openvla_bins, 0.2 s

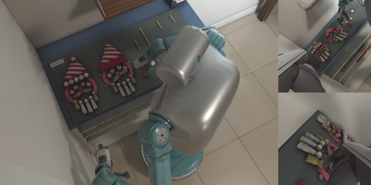R 7 -127 1665, 2 39 92, -97 24 -8, 35, tips 15 10 125, 15 76 126, 6 43 74. L -140 304 1257, 2 39 92, 29 88 -38, 96, tips 15 12 123, 21 -106 124, 4 -106 125. Base. Camera 1553, -2 -39 -92

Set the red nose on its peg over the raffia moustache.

142 133 136 129 131 134 65 128 133 128 128 128 128 128 128 128 128 128 128 128 128 128 255 128 128 128 128 128 128 128 128 128 128 128 128
